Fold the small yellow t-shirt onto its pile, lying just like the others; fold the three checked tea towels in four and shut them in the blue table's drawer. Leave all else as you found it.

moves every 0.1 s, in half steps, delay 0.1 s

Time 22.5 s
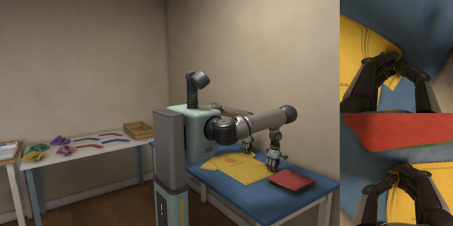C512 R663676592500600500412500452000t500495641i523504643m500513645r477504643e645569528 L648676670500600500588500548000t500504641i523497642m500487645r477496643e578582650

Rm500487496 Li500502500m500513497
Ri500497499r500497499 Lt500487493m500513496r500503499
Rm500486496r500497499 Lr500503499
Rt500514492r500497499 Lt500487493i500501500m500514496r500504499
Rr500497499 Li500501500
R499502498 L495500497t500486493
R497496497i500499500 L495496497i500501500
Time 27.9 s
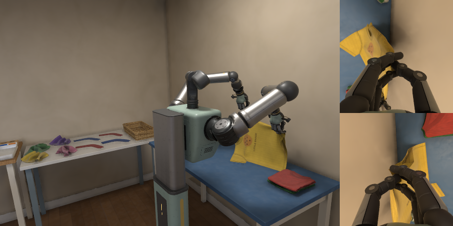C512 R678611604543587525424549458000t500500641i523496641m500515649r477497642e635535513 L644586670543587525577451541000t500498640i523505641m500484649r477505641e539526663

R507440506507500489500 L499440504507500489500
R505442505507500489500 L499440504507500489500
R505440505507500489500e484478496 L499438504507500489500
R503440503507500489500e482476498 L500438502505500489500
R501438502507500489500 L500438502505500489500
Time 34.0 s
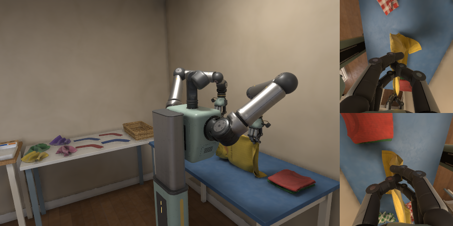C512 R624622575495600497412495452000t500502641i523496641m500516649r477496642e630528505 L585598639493600496588508548000t500496640i523507641m500483650r477507641e517518665

R467542482493500513500 L464544479492500515500
R467544482493500511500 L464546479491500512500
R467546482494500509500 L465546482491500512500
R467544482496500509500 L463546481493500511500
R467544482496500507500 L466546480493500511500
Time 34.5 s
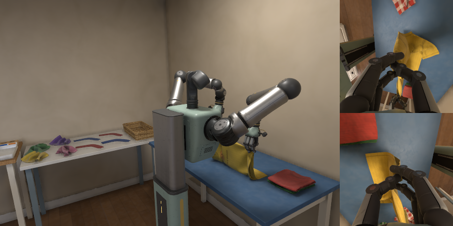C512 R615634570485598491414483453000t500502641i523495641m500516649r477496642e635535507 L576611634481597488586522546000t500496640i523507641m500483650r477507641e520524671

R470546481496500507500 L466546480493500511500
R470546481496500507500 L466546480493500511500e513522513
R471546483496500507500 L466548480493500511500e516530518
R471546483496502507500 L467548482493500511500e520536521
R471546485496502507500 L469548482494500509500
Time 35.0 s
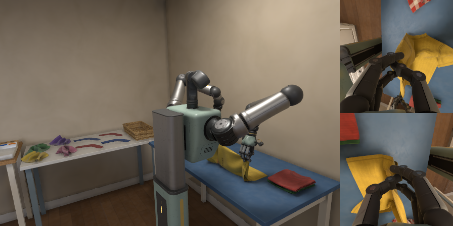C512 R608647566479597487415475453000t500502641i523495641m500516649r477496642e640543510 L567624629471594483583534545000t500496640i523507641m500483650r477507641e523532676

R471546485496500507500 L469548482496500509500
R473548483496500507500 L467550482495500511500
R475548484496500507500 L467550482493500511500
R475546484496500507500 L469550482493500511500
R477542486496500507500 L473546485494500509500
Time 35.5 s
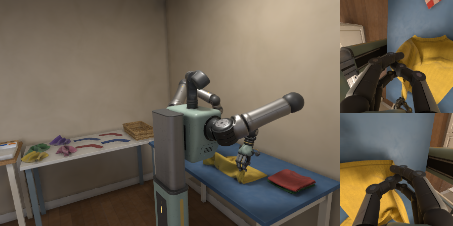C512 R600661561471594483417466455000t500502640i523495641m500516649r477496642e644554514 L558639624461589477579545542000t500496640i523507641m500483650r477507641e529541680

R480536489497500505500e506524520 L478538487494500507500
R485526492497500503500 L484526490497500505500
R491514494 L489516493
R495506495 L493506496
R499502498 L497500497
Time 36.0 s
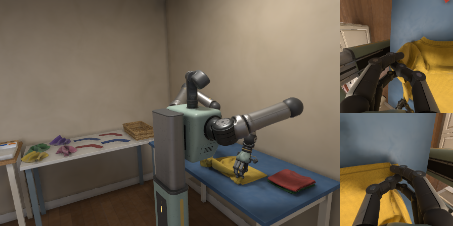C512 R597667560468593481418463456000t500502640i523496641m500516649r477496642e645558516 L554646622457587475577549541000t500496640i523507641m500483650r477507641e532546681

hold
hold
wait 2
L500498498
R500498498 L502498499
hold
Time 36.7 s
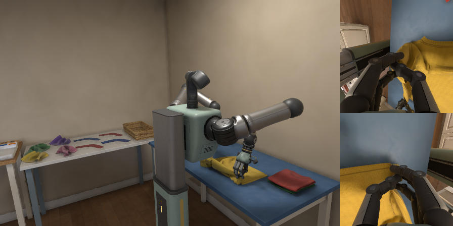C512 R597668560468593481418463456000t500502640i523495641m500516649r477496642e645558516 L554646622458587475577549541000t500496640i523507641m500483650r477507641e532545681

hold
L498500500
hold
L500500500
L506498501
L513500507
R500502498500500502500 L522502513e515496489
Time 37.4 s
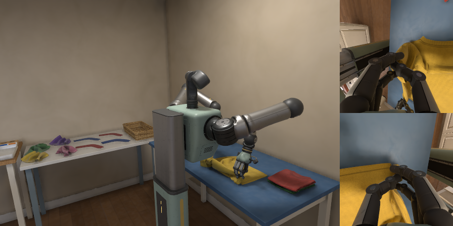C512 R597667560468593481418463456000t500502640i523496641m500516649r477496642e645558516 L556646623458587475577549541000t500496640i523507641m500483650r477507641e533546681

L531504518e522496487
R502502499500500502500 L537508519500500500500e526500488
R502504500 L538512521
R502504500498500501500 L536514521
R502504500 L534518520502500499500e525524500
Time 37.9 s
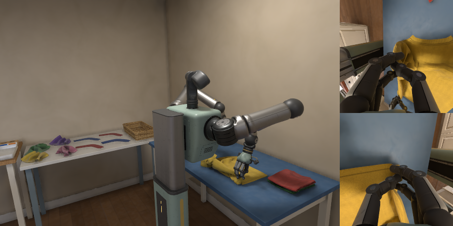C512 R598669560467592481419461456000t500502640i523495641m500516649r477496642e645559517 L565648628457587475576550541000t500496640i523507641m500483650r477507641e539546678

R502504499 L535522518503500497500e527532500
R502504499500500502500 L533528516
R502504499 L531530516503500497500
R502506499 L527534515503500497500
R502506499 L526534512503500495500
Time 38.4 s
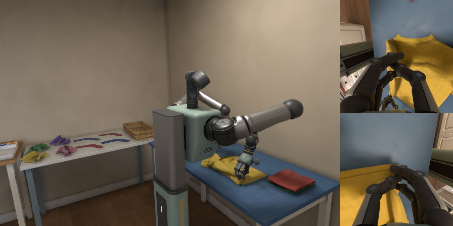C512 R599670560465592479419460456000t500502640i523495641m500516649r477496642e645560517 L574655633459588476577548542000t500496640i523507641m500483650r477507641e545552677

R500506498500500502500 L524538512503500495500
R500506498 L522538511503500495500
R502506499 L517538508503500495500e516536502
R502506499498500501500 L513534505e511540507
R500504498 L509528504501500496500
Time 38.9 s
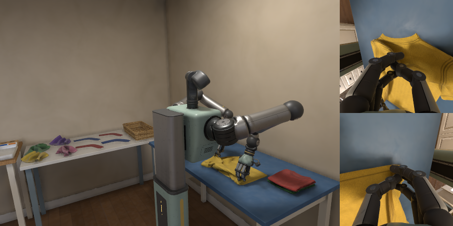C512 R600672560464591479420459457000t500502640i523496641m500516649r477496642e646562518 L581666636462590478579544543000t500496640i523507641m500483650r477507641e550560677

R500502498 L505520503501500496500
L502510500
hold
hold
hold
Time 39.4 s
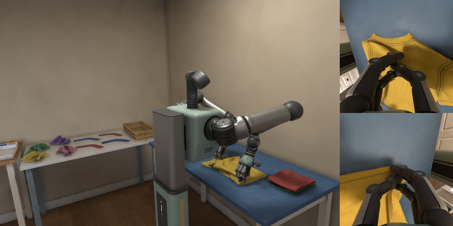C512 R600672560464591478420458457000t500502640i523496641m500516649r477496642e646562518 L582670637464591478580542543000t500496640i523507641m500483650r477507641e550562677

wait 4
R500500500 L500498500 B499500500
R503500503 L503498503 B497500500
R507498504 L507498504 B495500500
R511498505 L511498505 B493500500
R515498508 L515498508 B490500500
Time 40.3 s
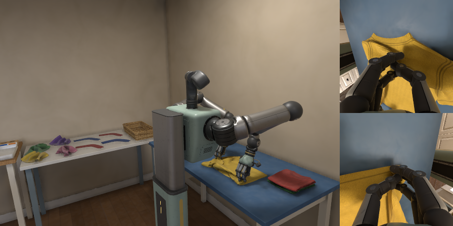C512 R600672560464591478420458457000t500502640i523495641m500516649r477496642e644562517 L582670637464591478580542543000t500496640i523507641m500483650r477507641e549562676

R516500510 L516500510 B488500500
R520500511 L518500512 B487500500
R522498511 L520498513 B486500500
R523498514 L523498514 B485500500
R523500514 L525498514 B485500500
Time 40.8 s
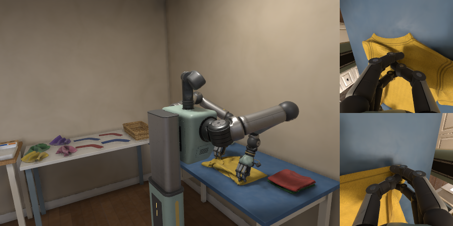C512 R600672560464591478420458457000t500502640i523495641m500516649r477496642e637561515 L582670637464591478580542543000t500496640i523507641m500483650r477507641e547562670

R523500514 L523498514 B485500500
R525498514 L523500514 B484500500
R525498514 L523500514 B484500500
R522498511 L522498513 B486500500
R520500511e496496516 L520498511 B487500500
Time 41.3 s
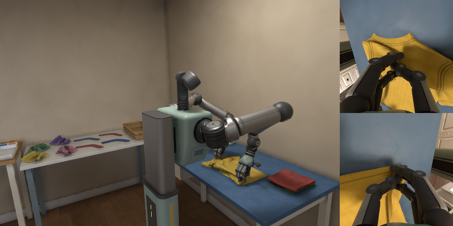C512 R600672559464591478420458457000t500502640i523496641m500516649r477496642e630561514 L582670636464591478580542543000t500496640i523507641m500483650r477507641e544563662

R520500511e496496516 L520500513 B488500500
R516498510e497498512 L516498510 B490500500
R511498507 L513498507 B492500500
R507500506 L507498504 B494500500
R505500503 L503498503 B496500500
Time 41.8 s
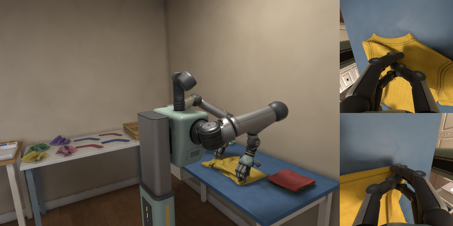C512 R599672559464591478420458457000t500502640i523495641m500516649r477496642e625561514 L582670636464591478580542543000t500496640i523507641m500483650r477507641e543564657

hold
L500500500
hold
hold
hold
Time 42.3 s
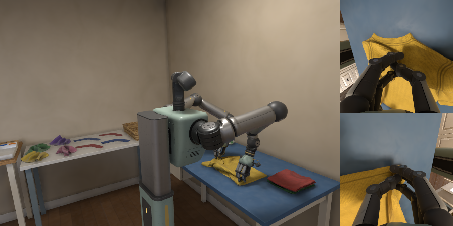C512 R600673559464591478420458457000t500502640i523495641m500516649r477496642e624561514 L582670636464591478580542543000t500496640i523507641m500483650r477507641e543564656

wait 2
R500498500 L497492497
R500496500e502508499 L493484496
R502490500500500498500e503510495 L489470495500500498500
R501486502503500497500e504508491 L483458492503500497500
R503480503503500495500 L480446489503500495500
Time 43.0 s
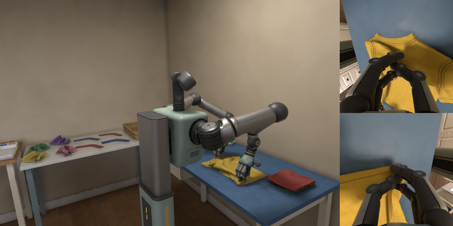C512 R600671560465591479420459457000t500502640i523495641m500516649r477496642e625562512 L581666636465591479580541543000t500496640i523507641m500483650r477507641e539560658

R505474503503500495500 L480438489
R507470506503500497500 L480436489503500497500
R507468506503500497500 L482436490503500497500
R507466506501500494500 L484438490503500497500
R507462506501500494500 L483436492503500497500
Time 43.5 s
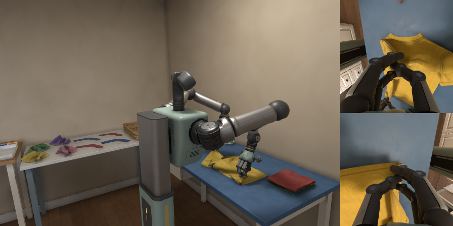C512 R602664561468593482418463456000t500502640i523495641m500516649r477496642e624557510 L576649633469593482582536544000t500496640i523507641m500483650r477507641e530549661

R507460506503500497500 L485436492503500495500e471446491
R507458504503500495500 L485436492503500495500e471442485
R507454504503500495500 L485434492501500496500e472454487
R509448504503500495500 L487434493501500496500
R509442506503500495500 L489436495503500495500e474460488
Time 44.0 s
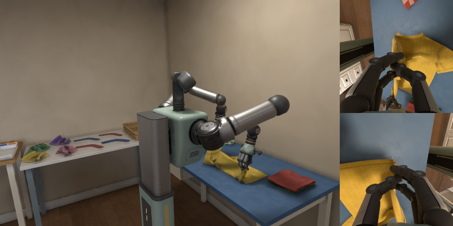C512 R605653563473595484417469455000t500502640i523495641m500516649r477496642e622549506 L572632632473595484584531545000t500496640i523507641m500483650r477507641e521536659

R507440506503500495500 L491438496503500495500e474452480
R507442506503500495500e481456495 L491442496503500495500e476456478
R507448504e480460497 L491448496
R503462503500500498500e486474499 L493462496502500499500
R501476502500500498500 L499478498
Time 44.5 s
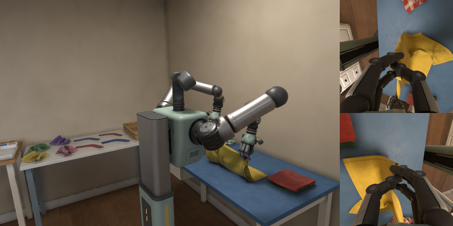C512 R607638565477596487415473454000t500502640i523495641m500516649r477496642e618540504 L570617631477596487585526546000t500496640i523507641m500483650r477507641e514526655

R502488500 L499490498
hold
hold
hold
hold
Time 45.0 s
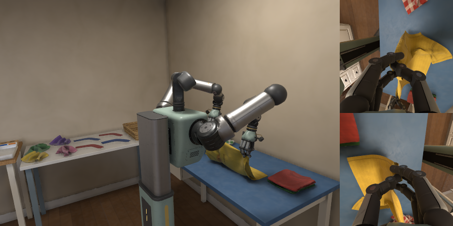C512 R608636565478597487415474454000t500502640i523495641m500516649r477496642e617539504 L570615631477597487585526546000t500496640i523507641m500483650r477507641e513526655

hold
R495504497 L495502497
R489508493 L491508496
R482514490500500502500 L484514490498500500500
R477522486499500504500 L475520486498500501500
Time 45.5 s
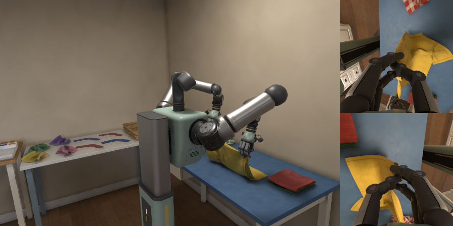C512 R606638564477596486415473454000t500502640i523495641m500516649r477496642e618540503 L568617630477596487585526546000t500496640i523507641m500483650r477507641e512527657

R469528482 L469526482497500503500
R465532482497500503500 L465530482497500503500
R464534479497500503500 L464532479499500504500
R464532479497500503500 L464532479499500504500
R464534479499500506500 L464532479497500505500
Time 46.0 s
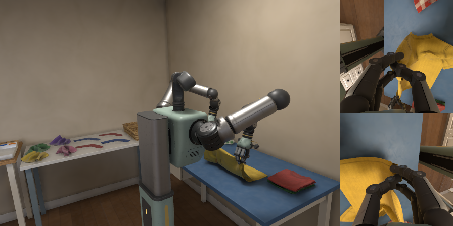C512 R597647559474595484416470454000t500502640i523495641m500516649r477496642e621546502 L560625625474595485584530545000t500496640i523507641m500483650r477507641e510532662

R466532480499502506500 L464530479
R464534479497500503500 L464532479497500503500e499516512
R463534481497500503500 L464532479497500503500
R463534481497500503500 L463532481497500503500
R464532479499500504500e508522502 L465532482497500503500
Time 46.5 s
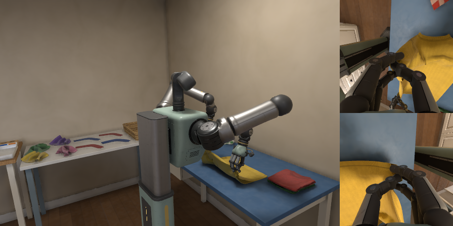C512 R588656554470594482417465456000t500502640i523495641m500516649r477496642e624552502 L550634620471594482583534545000t500496640i523507641m500483650r477507641e509537666

R470528481499500504500e505518503 L469526482499500504500
R473526483e505518505 L473522483499500504500
R480518487500500502500 L478516487
R487510493500500502500 L485510492498500501500
R493504496 L493504496
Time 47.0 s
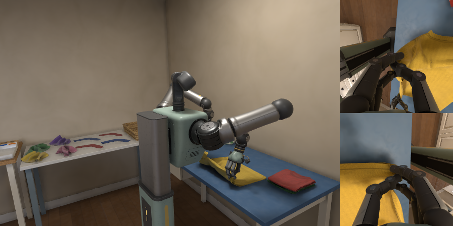C512 R582662551468593482418463456000t500502640i523495641m500516649r477496642e625556503 L544640616468593481582537544000t500496640i523507641m500483650r477507641e509540668

hold
hold
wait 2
R497502497 L502500500
R495506497 L507504504
R493514494498502501500 L517512508500502502500
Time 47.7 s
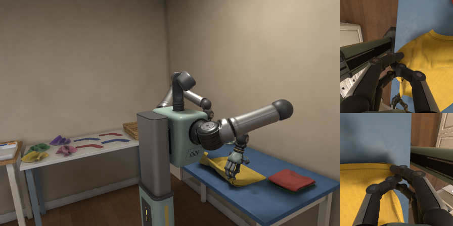C512 R581663550468593481418463456000t500502640i523495641m500516649r477496642e625557503 L545641617468593481582537544000t500496640i523507641m500483650r477507641e510541668

R491520494 L526516512499502504500
R491522494 L534520514497502503500
R493520494498502500500 L537522517498502501500
R497514497498502501500 L537522517498502501500
R500508500500502502500 L539522517e539508482
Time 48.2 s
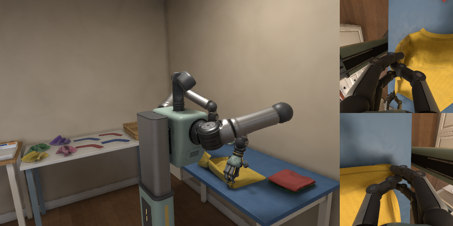C512 R580669549466592480418461458000t500502640i523495641m500516649r477496642e626561505 L554646621465591479581541541000t500496640i523507641m500483650r477507641e519544666

R504506501500502500500 L539522517500502500500
R506504499498504500500 L539520517500502500500
R506504501 L540522515498502500500e537526490
R507504504 L538524515498502500500e536536494
R507504504498502500500 L535528516e535534492
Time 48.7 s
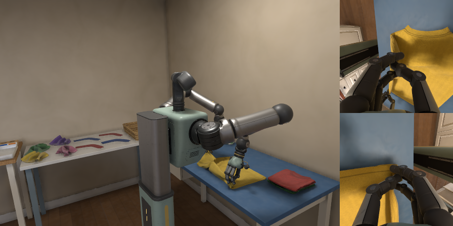C512 R582670550465592480417460460000t500502640i523495641m500516649r477496642e626562505 L565653626464591478582542539000t500496640i523507641m500483650r477507641e528549662

R508504502498502501500 L534528514500502498500
R508504502 L530530513500502498500
R508504502500502500500 L528534511
R510506502500502500500 L526538510500502500500
R512506503 L524538510
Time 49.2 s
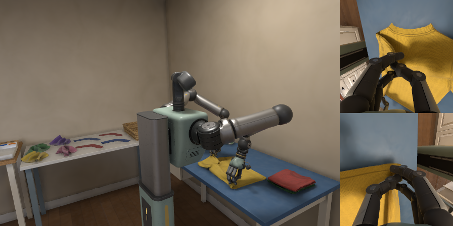C512 R585672551464591479417459462000t500502640i523495641m500516649r477496642e626563506 L575663630463591479583542537000t500496640i523507641m500483650r477507641e536556659

R510504502498500501500 L521538509e527536490
R508502502 L517534508500500498500e519540496
R505502503500502500500 L509524504e515532495
L504512501
L500504500
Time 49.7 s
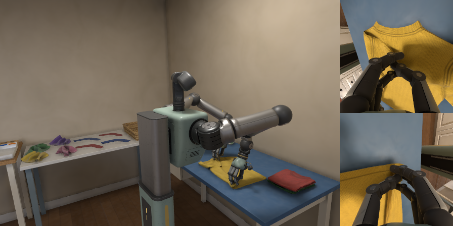C512 R586673552463591479417458463000t500502640i523495641m500516649r477496642e626564507 L578670631464591479583542537000t500496640i523507641m500483650r477507641e541563658

hold
hold
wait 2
R504500501 L500502500
R508500502 L500504500
R510500502 L500506500
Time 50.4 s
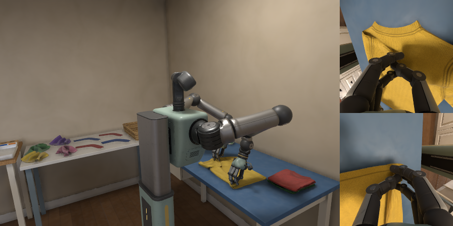C512 R587673552464591479417458463000t500502640i523495641m500516649r477496642e626564507 L578671632464591479583542537000t500496640i523507641m500483650r477507641e541564658

R510500502 L500506500
hold
hold
hold
hold
R502498500 L500498500t500488493
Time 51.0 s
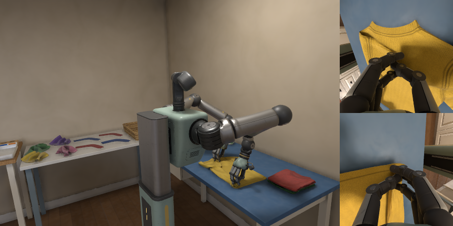C512 R589673553464591479417458463000t500502640i523495641m500516649r477496642e626564507 L579672632464591479583542537000t500496640i523507641m500483650r477507641e541564657

R504498501t500507496i500502502m500481493r500502501 L502498500t500493496i500497501m500522492r500497501
R504498501t500495502i500510505m500489496r500510504 L502498500t500506502i500489504m500513495r500489504
R504498501t500490504i500512505m500491497r500511505 L502498500t500511505i500488505m500511497r500488505
R503498503t500485504i500513504m500495497r500513504 L502498500t500516505i500486504m500508496r500487504
R503498503t500488504i500506502m500492497r500506502 L502498500t500514505i500493502m500510495r500493502
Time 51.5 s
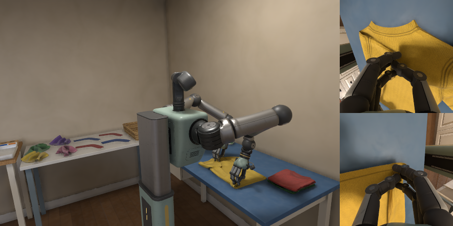C512 R590673553464591479417458463000t500496642i523504645m500514649r477504645e626564507 L580672632464591479583542537000t500501642i523498645m500486650r477497645e542564657

R504498501t500487503i500506501m500497498r500506501 L502498500t500514503i500493501m500505496r500493501
R504498501t500496501i500502500m500500499r500502500 L502498500i500498500m500504497r500497500
R504498501t500496500i500505500m500505500r500505500 L502498500t500505500i500495500m500497499r500495500
R501498502t500501500i500502500m500503501r500502500 L502498500t500499499i500497500m500496501r500497500
R503498503t500497500i500505500m500506501r500505500 L504498501t500501499i500494500m500492502r500494500
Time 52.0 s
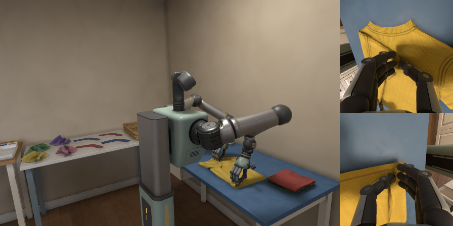C512 R592673554463591479417458463009t500485645i523512646m500511646r477512647e626564508 L581672633464591479583542537007t500516646i523489646m500492645r477489646e543564656

R503498503t500499500i500502500m500502500r500502500 L504498501t500500499i500497501m500495502r500497501
R504498501t500496500i500505500m500505500r500505500 L502498500t500504500i500495500m500493501r500495500
R504498501t500499500i500501500m500501500r500501500 L502498500t500502500i500498500m500497500r500498500
Rt500496500i500504500m500504500r500504500 L502498500t500505500i500495500m500495500r500495500
R502500500t500494500i500506500m500506500r500506500 L502498500t500507500i500493500m500493500r500493500
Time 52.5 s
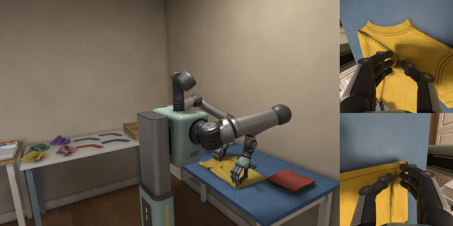C512 R593673555464591479417458463016t500483645i523516647m500516647r477516647e626563508 L582671633464591479583542537017t500518645i523484647m500484646r477484646e544565655

R502500500t500490500i500509500m500509500r500509500 Lt500509500i500491500m500491500r500491500
R500498500i500508500m500508500r500508500 Li500493500r500493500
L498498500t500505500
Lm500498500
hold
